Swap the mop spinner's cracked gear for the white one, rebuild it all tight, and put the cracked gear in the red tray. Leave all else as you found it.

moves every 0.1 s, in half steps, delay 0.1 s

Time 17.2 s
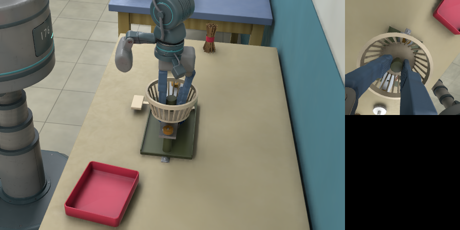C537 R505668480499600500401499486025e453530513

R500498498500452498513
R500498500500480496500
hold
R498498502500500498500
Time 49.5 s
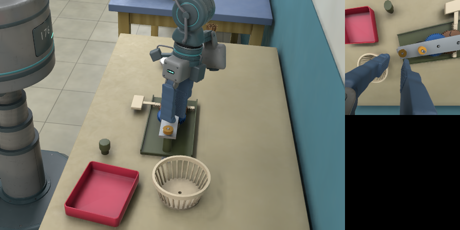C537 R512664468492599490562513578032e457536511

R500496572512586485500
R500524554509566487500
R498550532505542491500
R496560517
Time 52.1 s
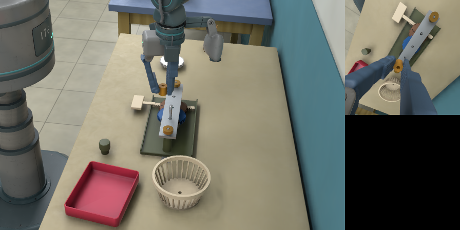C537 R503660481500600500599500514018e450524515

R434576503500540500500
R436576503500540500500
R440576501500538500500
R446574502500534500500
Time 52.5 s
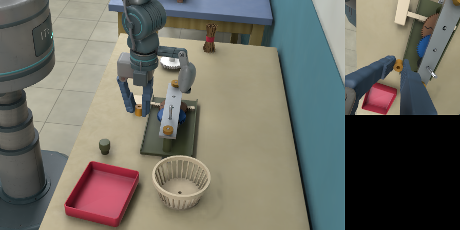C537 R489677481500600501598500483018e450530508

R460558502500524500500
R476538503498512500500
R490516501498506502500
hold
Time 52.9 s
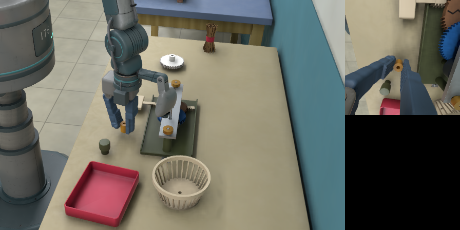C537 R481690481500600501594500465018e451537503

R498496502500500500500
hold
hold
R500504500498500498500
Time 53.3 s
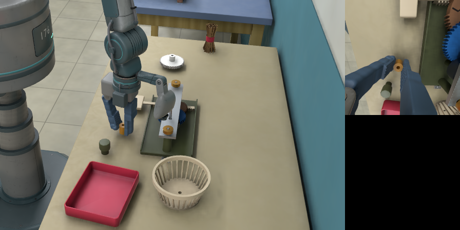C537 R480691481499600500593501464018e452538503

R502510500
R500510500
R500506500500500500515
R498502502
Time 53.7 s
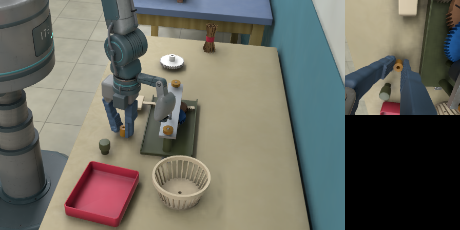C537 R480693481500600500593500464018e452539502

hold
hold
hold
hold
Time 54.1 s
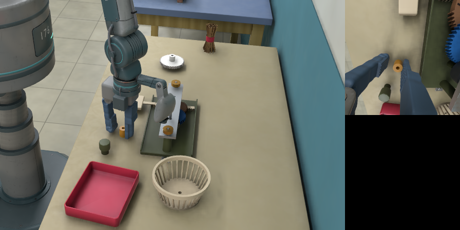C537 R480693481500600500593500464033e453540502

R502494500
R506488497
R511470495498500498500
R517450492498502496500
R532432484497504492500
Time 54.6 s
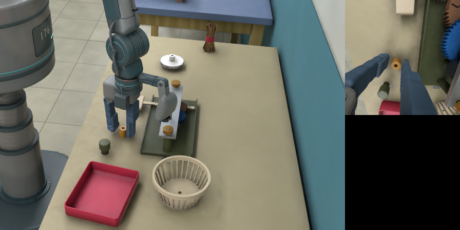C537 R482691480500600499593499464033e452538503

R547424475497508490500
R561424467497510490500
R566430462495510489500
R570438460494510487500
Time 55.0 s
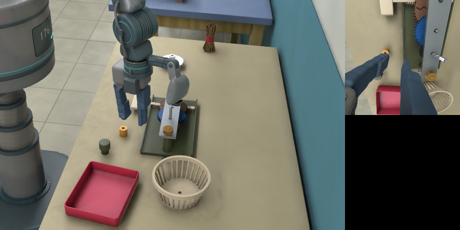C537 R490678476506600497591494460033e448530506

R570450460494510487500
R562486465495508489500
R551522472495506491500
R530544484497504494500
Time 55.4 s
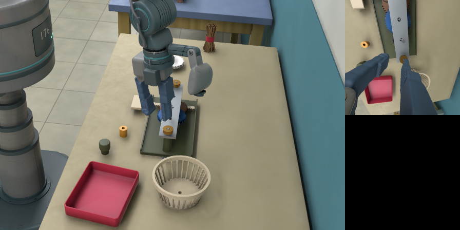C537 R506667466515599492587483453033e449529507

R509544495
R496532502
R492514505498500498500
R492504505
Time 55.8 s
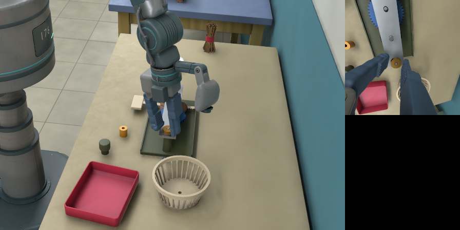C537 R510676464517598491586481452033e452537504

hold
hold
R496500502500500500467
hold
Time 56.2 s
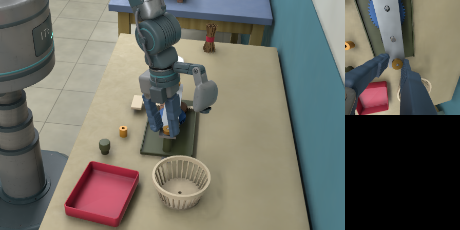C537 R510677464517598491586480452033e452537504

hold
hold
R498500502
hold
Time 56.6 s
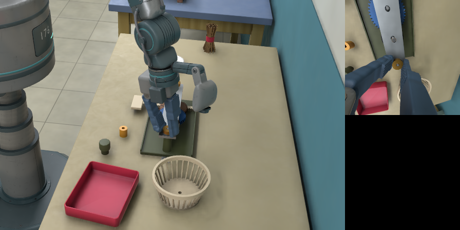C537 R510677464518598490585480452023e452537504

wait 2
R501500506500466502500
R501500510500430502500
R501500512500410502500
R500500514500400502500
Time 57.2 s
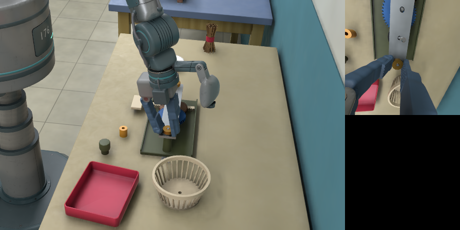C537 R510677465519598495594480474023e452537503

R498500516500392502500
R494500517500386502500
R492500515500382502500
R487500513500380502500
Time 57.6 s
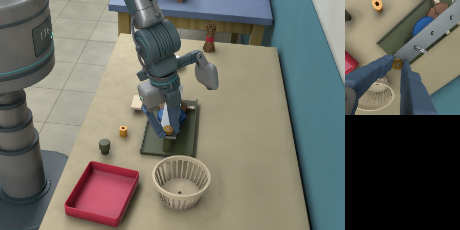C537 R510677468516598511580480556023e451540500

R485500512500378500500
R483500510498378500500
R483500506498378500500
R482500504498378500500
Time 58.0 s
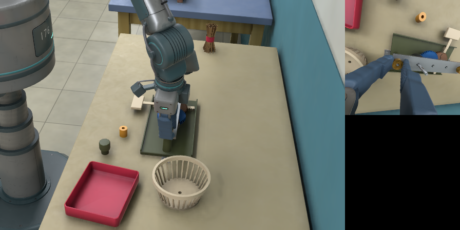C537 R507677469502598520507480598023e453545499

R482500500498378502500
R483500496498378502500
R485500494498378500500
R487500491498378500500
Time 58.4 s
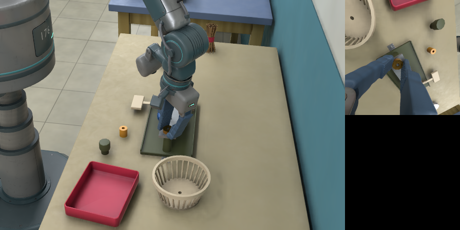C537 R505677468486598514428480567023e456549501

R489500489498378500500
R493500489498380500500
R496500486498380500500
R499500488498378500500
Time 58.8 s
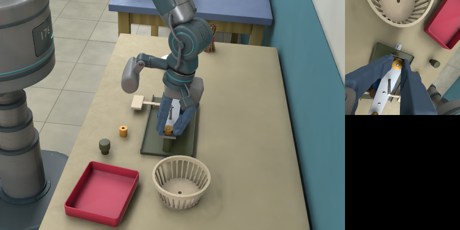C537 R504677466481598498403481486023e459547505

R501500488498384500500
R501500494500414500500
R500500496500448500512
R498498498500474500500
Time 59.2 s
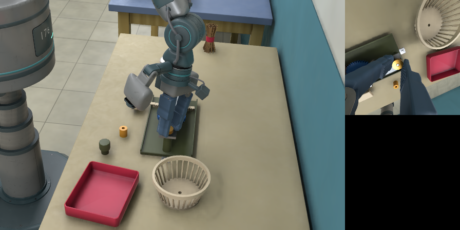C537 R505677464487598486436481426023e458543508

hold
hold
hold
hold
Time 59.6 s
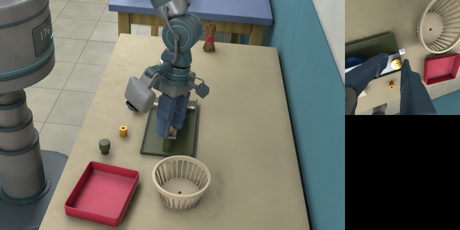C537 R504677463488598485441481421035e458542508

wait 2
R494496503500520500500
R490494501500544500500
R489496505500578500500
R489496513500604500500
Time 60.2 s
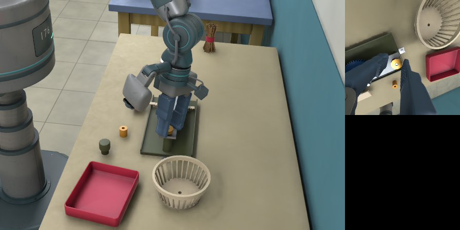C537 R504676463486598487430481431035e458543507

R492496519500618500500
R494496521500620500500
R498498520500620500500
R504496520500620500500
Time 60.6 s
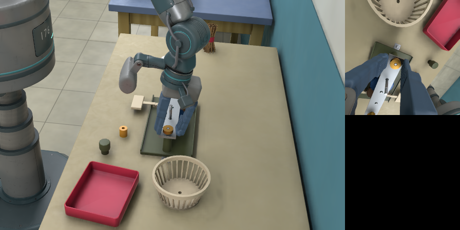C537 R502676466481598501402481505035e458546505

R508496519500620500500
R512498517502620500500
R513498513502620498500
R515496508500620498500
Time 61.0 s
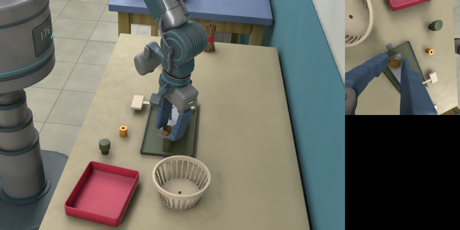C537 R504676470488598516443480580035e456547501

R517496504500618500500
R518496500500618500500
R516498496500620498500
R513496492500620498500
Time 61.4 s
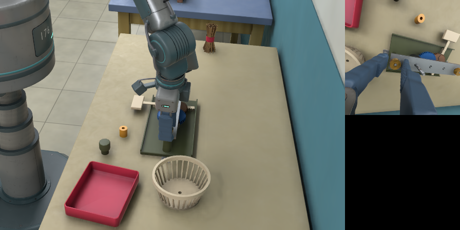C537 R508676470504598519525481595035e453544500

R513496488500620498500
R511498487500618498500
R507496487500612498500
R500496486500608500500
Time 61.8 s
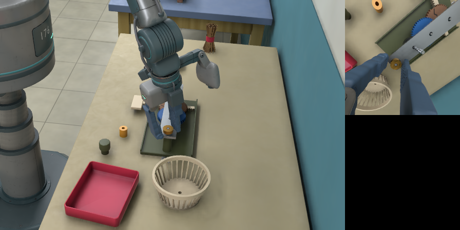C537 R511677468517598508590481540035e451540501

R496496486500600500500
R496498486498594500500
R495496489498586500500
R492498497498564500500
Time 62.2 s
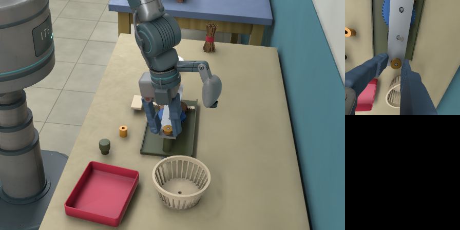C537 R511676464518598494593481468035e452537504

R490500501500538500465
R492500503500516500500
R494500503
R496500502
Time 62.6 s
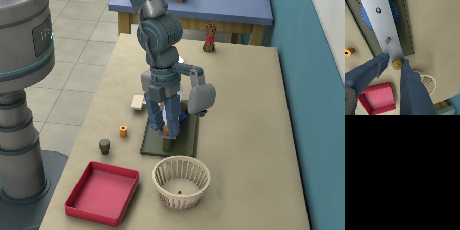C537 R510677464515598489578481440025e453537505

R498500502500500500500
hold
hold
hold
R500500504500482502500
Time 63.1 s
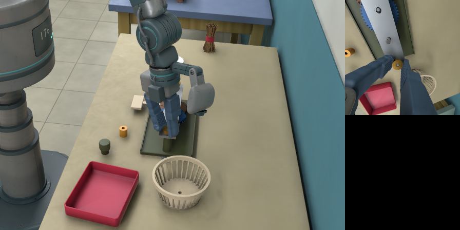C537 R510677464516598488578480440023e453537505

R501500506500460502500
R503500510500436500500
R501500512500420500500
R502500514500408502500
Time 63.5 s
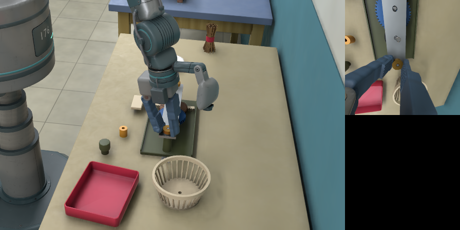C537 R510677465519598494593480470023e452537504

R498500514500398502500
R496500517500390500500
R494500517500384500500
R490500515500380500500
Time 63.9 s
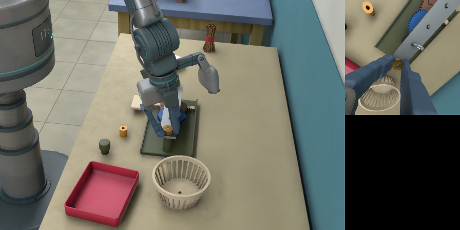C537 R510677467518598508589480542023e451539501

R487500513500378500500
R485500512498378500500
R483500508498378500500
R483500506498378500500
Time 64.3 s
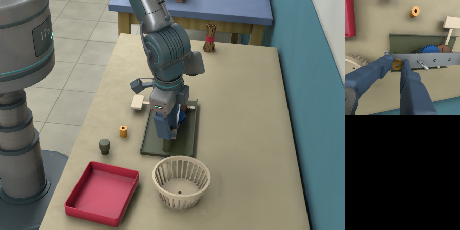C537 R508677469505598519523480595023e452544499

R482500502498378502500
R482500500498378502500
R483500496498380500500
R485498494500378500500
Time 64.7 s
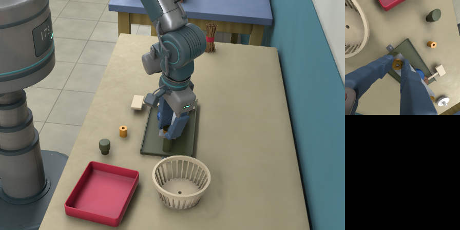C537 R505677469488598516441481578023e456548501

R487498489500378500500
R491498489498378500500
R492498487498378500500
R496500486500378500500
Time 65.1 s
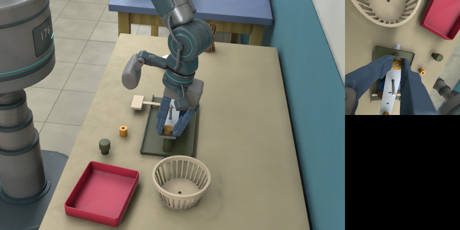C537 R504677466481598501402481503023e458548504

R501500488500378500500
R503498490498388500500
R501498494498420500500
R500498498500456500512
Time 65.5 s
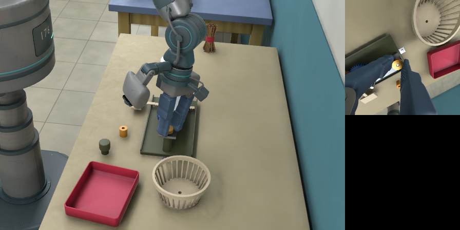C537 R505677464487598486431481430023e458544507

R498498498500482500500
hold
R496498500
hold
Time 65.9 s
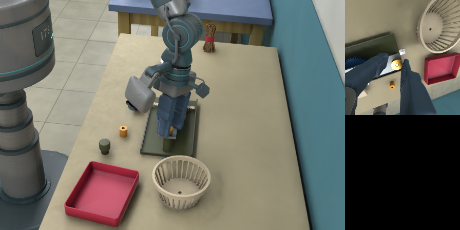C537 R505677463488598485440481422035e458542508

hold
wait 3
R498496502500504500500
R494496501500520500500
R488496501500542500500
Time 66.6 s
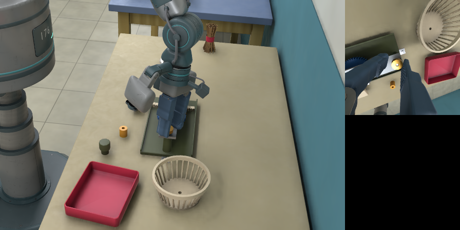C537 R504677463488598485438481424035e458542508

R487496506500576500500
R489496513500604500500
R492496519500618500500
R495496523500620500500
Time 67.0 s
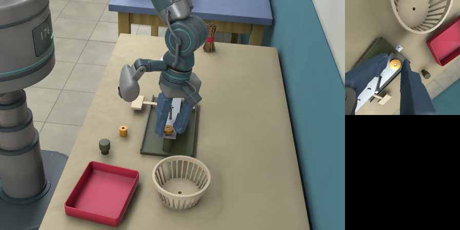C537 R502676465482598495406481473035e458545506

R500496522500620500500
R504496520500620500500
R508498517502620500500
R512498515502620500500
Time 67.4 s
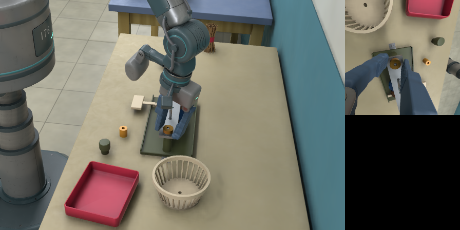C537 R503676469484598511420481557035e457547503

R513498513500620498500
R515496510500618498500
R517496504500618498500
R518496500502620500500
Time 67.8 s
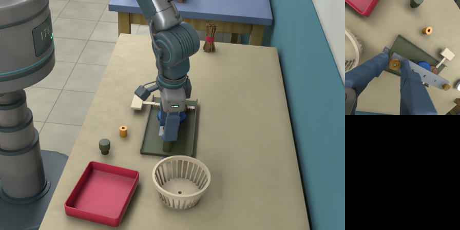C537 R506676471498598519494481598035e454546500

R518498496502620500500
R515496492500620498500
R511496489498620498500
R509496487500618498500
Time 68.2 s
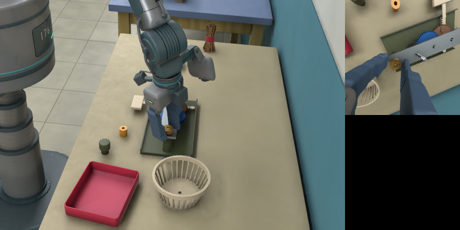C537 R510677469512598515565481574035e452542500

R506496485500612500500
R502496486500608500500
R499498488498600500500
R495498489498594500500
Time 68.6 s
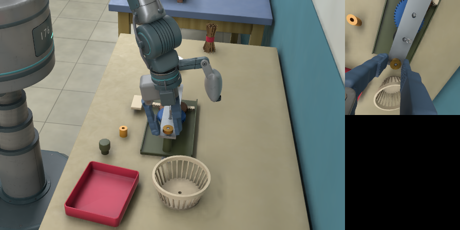C537 R511676466519598501598481501035e452538502

R493496489498586498500
R491498495500564498500
R490500501500538500465
hold
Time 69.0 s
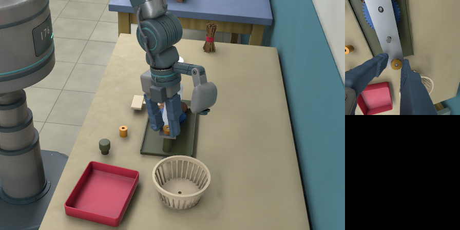C537 R510677464517598490581480445035e453537505

R496500502498504500500
R496500502500502500500
hold
hold
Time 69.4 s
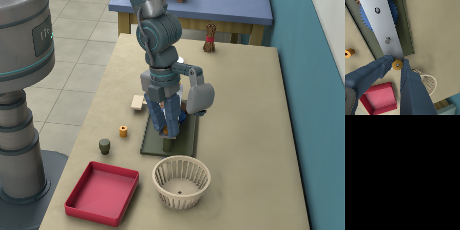C537 R510677464516598488577480439023e453537505

R500500504500480502500
R501500506500458502500
R503500510500434502500
R501500512500418502500
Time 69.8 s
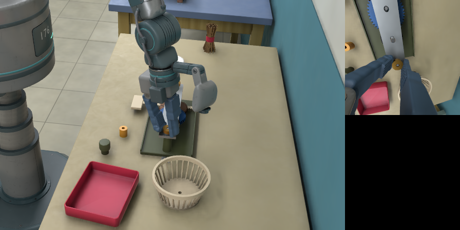C537 R510677464518598491587480456023e452537505

R502500514500408500500
R498500514500400500500
R496500517500392502500
R494500517500384502500
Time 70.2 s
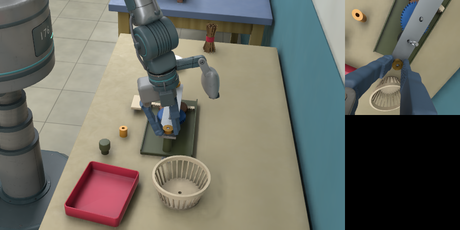C537 R510677466520598502597480512023e451538502

R490498515500380500500
R487498513500378500500
R485498512498378500500
R483498508498378500500
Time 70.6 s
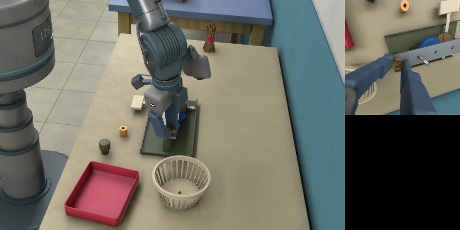C537 R509677469509598518544480587023e452543499

R483498506500378500500
R482498502500378500500
R482498500498380500500
R483498496498380500500
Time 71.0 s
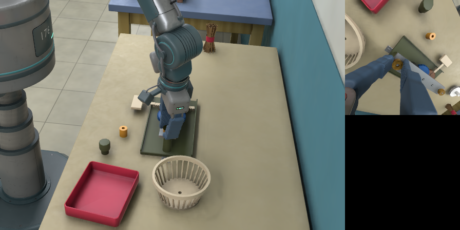C537 R506677469492598518460480589023e455547500

R485498494498378500500
R487498489498378500500
R491498489500380500500
R492498487498380500500
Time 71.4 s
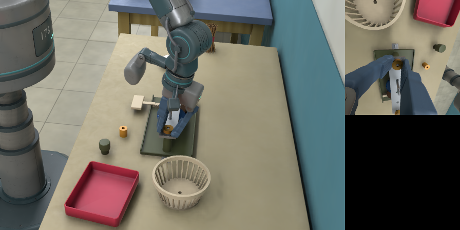C537 R504677467481598505405481525023e458548503

R496498486498378500500
R501498488500378500500
R503498490500388500500
R501498494498422500500
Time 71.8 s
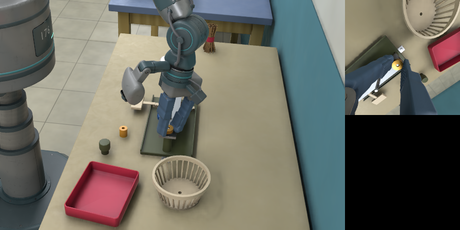C537 R504677464484598489420481442023e458545507

R500498498498458500512
R498498500500482500500
hold
hold
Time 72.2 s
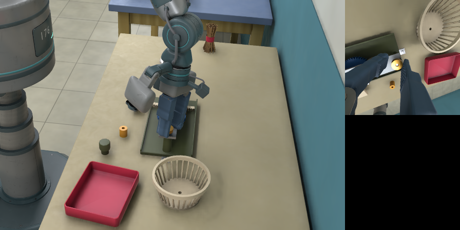C537 R504677463488598485440481422035e458542508

hold
hold
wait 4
R494496503500524500500
R488496501500552500500
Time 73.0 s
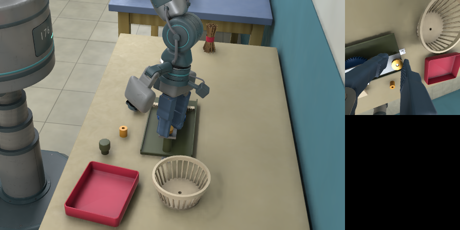C537 R505677463488598485440481422035e458542508

R487496508500584500500
R488496515500608500500
R492496521500618500500
R496498521500620500500
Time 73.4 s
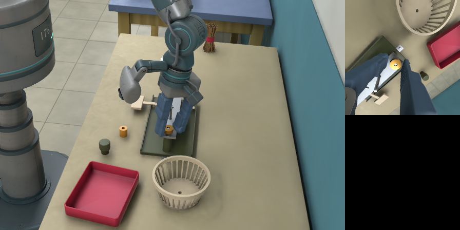C537 R503676465482598494408481467035e458545506

R500498520500620500500
R504496520500620500500
R510496519502618500500
R512496515502618500500
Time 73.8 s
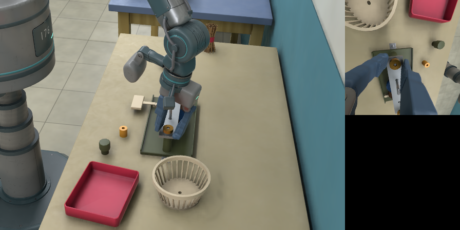C537 R503677469483598509416481551035e457547503

R513498511500620498500
R517496508500620498500
R519496504502620498500
R518496500502620498500
